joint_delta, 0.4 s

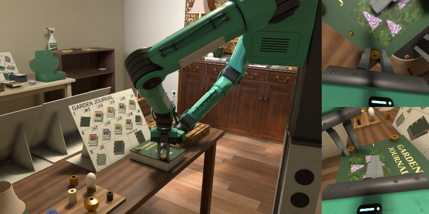R joints 17 31 -70 75 -12 21 -142, 456 -36 60, 39 87 -31, 91 -41 -1, 0. L joints 60 18 -117 89 56 -57 -165, 419 52 61, -1 0 -100, -96 -29 1, 24. Torso joints 882. Base. Camera 131 1123 612, 26 -92 -29, -96 -28 3

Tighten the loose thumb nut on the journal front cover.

R508499482490496480511501 L497503507499501494523515 T499 B500500500
